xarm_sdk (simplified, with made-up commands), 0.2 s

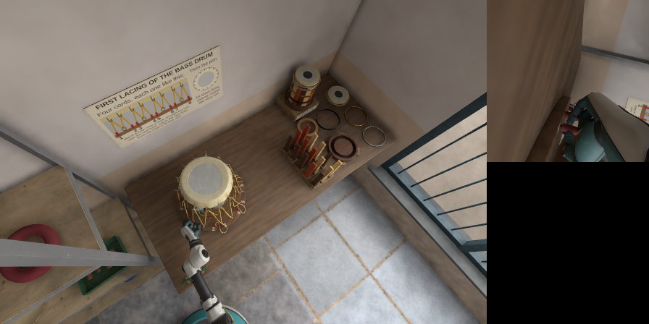R 658 -392 35, 53 -71 -46, 81 59 2, 1, tips 14 35 106, 18 57 108, 7 45 63, -10 43 56, -22 42 51. Base. Camera 346 -429 1405, 28 -26 -92, -61 -79 3
arm.set_servo_cartesian([658.0, -392.1, 34.8, 177.3, 62.6, 123.9])
arm.set_gripper_position(8)
arm.move_thumb(13.8, 34.9, 105.5)
arm.move_index(18.4, 57.1, 108.1)
arm.move_middle(6.5, 44.5, 63.1)
arm.move_ring(-10.1, 43.0, 56.0)
arm.move_little(-21.9, 42.1, 51.0)
base.move(0.0, 0.0, 0.0)

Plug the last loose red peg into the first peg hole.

arm.set_servo_cartesian([656.6, -392.0, 17.9, 178.2, 61.7, 124.4])
arm.set_gripper_position(0)
arm.move_thumb(21.2, 56.0, 92.1)
arm.move_index(23.5, 36.1, 92.2)
arm.move_middle(6.6, 44.5, 63.1)
arm.move_ring(-10.2, 43.3, 55.8)
arm.move_little(-21.6, 42.1, 51.2)
base.move(0.1, 0.1, 0.0)
